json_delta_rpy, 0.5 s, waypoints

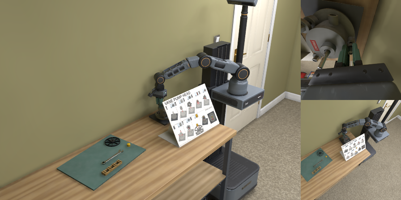R -236 -538 108, 0 1 -100, -95 -30 0, 12. Base. Camera 1245 -1896 1097, -68 59 -43, 66 75 -2

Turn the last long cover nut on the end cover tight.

{"arm": {"position": {"x": 0.0, "y": 0.1, "z": 0.1}, "rotation": {"roll": 0.0, "pitch": 0.0, "yaw": -0.2}, "grip": 0.26}}
